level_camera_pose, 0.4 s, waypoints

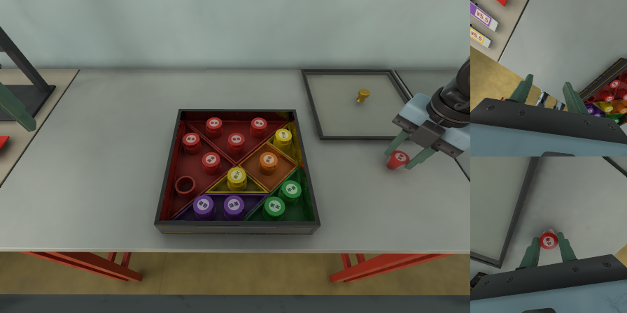R 348 382 270, -1 100 0, 65 1 -76, 35. L -341 242 219, 1 100 0, 91 -1 41, 60. Base. Head 0 55. Camera 419, 0 82 58, 100 0 0
R587595317499600500565501424035 L415560305501600500591499541060 B500500500 E500500

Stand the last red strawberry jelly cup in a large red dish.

R578587316500600500566500425033 L415561305 E499500
